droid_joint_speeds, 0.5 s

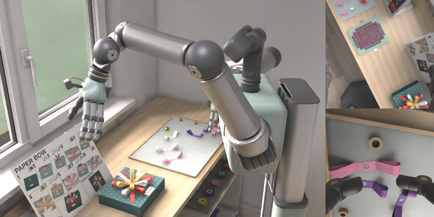R joints 84 132 -110 98 -64 3 -20, 62 -677 66, 3 3 -100, 24 97 4, 39, tips 0 -29 129, 23 102 130, 0 27 130, -23 103 129. L joints 155 14 -132 86 -79 37 -94, 588 197 550, 37 23 -90, 52 -85 0, 126, tips 0 76 145, 23 -74 147, 0 -74 147, -23 -74 147. Torso joints 731. Base. Camera 339 1317 1167, 0 -89 -45, -100 0 -1

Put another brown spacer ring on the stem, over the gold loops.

[0.02, 0.06, -0.08, -0.05, 0.05, 0.01, -0.09, 0.69, 0.000, 0.000, 0.000, 0.000, 0.000, 0.000, 0.000, 0.000, 0.000, 0.000, 0.000, 0.000, 0.00, 0.00, 0.00, 0.00, 0.00, 0.00, 0.00, 0.00, 0.000, 0.000, 0.000, 0.000, 0.000, 0.000, 0.000, 0.000, 0.000, 0.000, 0.000, 0.000, 0.001, 0.000, 0.000, 0.000]
